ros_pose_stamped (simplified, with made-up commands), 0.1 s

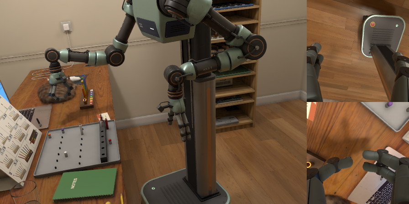R 531 -279 882, -1 8 -100, 90 44 3, 15, tips 0 -17 129, 12 16 131, -12 15 130. L 131 260 840, 0 0 -100, 0 -100 0, 126, tips 0 75 145, 12 -74 147, -12 -74 147. Base. Camera 568 1210 1429, -31 -86 -40, -92 38 -9
right_pose: {position: {x: 0.5310, y: -0.2793, z: 0.8816}, orientation: {x: -0.530, y: -0.847, z: -0.031, w: 0.025}}
right_gripper: {position: 0.0153}
right_thumb: {thumb_x: 0.0000, thumb_y: -0.0169, thumb_z: 0.1295}
right_index: {index_x: 0.0115, index_y: 0.0155, index_z: 0.1307}
right_middle: {middle_x: -0.0115, middle_y: 0.0154, middle_z: 0.1303}
left_pose: {position: {x: 0.1308, y: 0.2602, z: 0.8405}, orientation: {x: 1.000, y: 0.000, z: -0.001, w: 0.001}}
left_gripper: {position: 0.1261}
left_thumb: {thumb_x: 0.0000, thumb_y: 0.0751, thumb_z: 0.1455}
left_index: {index_x: 0.0115, index_y: -0.0741, index_z: 0.1465}
left_middle: {middle_x: -0.0115, middle_y: -0.0741, middle_z: 0.1465}
base: {forward: 0.0000, left: 0.0000, turn_left: 0.000}

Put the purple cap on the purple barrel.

right_pose: {position: {x: 0.5454, y: -0.2264, z: 0.8695}, orientation: {x: -0.523, y: -0.852, z: -0.017, w: 0.013}}
right_gripper: {position: 0.0159}
right_thumb: {thumb_x: 0.0000, thumb_y: -0.0165, thumb_z: 0.1290}
right_index: {index_x: 0.0115, index_y: 0.0154, index_z: 0.1301}
right_middle: {middle_x: -0.0115, middle_y: 0.0155, middle_z: 0.1302}
left_pose: {position: {x: 0.1308, y: 0.2600, z: 0.8404}, orientation: {x: 1.000, y: 0.000, z: -0.001, w: 0.001}}
base: {forward: -0.0001, left: 0.0000, turn_left: 0.000}
